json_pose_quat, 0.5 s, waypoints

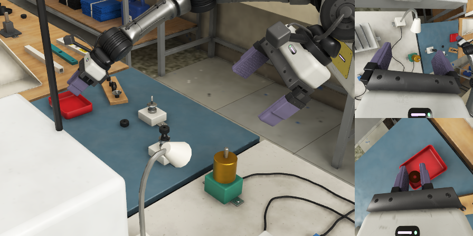R 766 -146 881, 71 11 -69, 15 -99 0, 27. L 377 408 1152, 68 -7 -73, 27 -90 34, 94. Base. Camera 540 1034 1490, -5 -85 -52, -100 5 1
{"right": {"position": [0.766, -0.146, 0.881], "rotation": [0.028, -0.918, -0.071, -0.390], "gripper": 0.027}, "left": {"position": [0.377, 0.408, 1.152], "rotation": [0.114, 0.910, 0.192, 0.350], "gripper": 0.094}, "base": [0.000, 0.000, 0.000]}

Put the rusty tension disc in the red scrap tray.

{"right": {"position": [0.790, -0.153, 0.868], "rotation": [0.023, -0.921, -0.061, -0.385], "gripper": 0.023}}
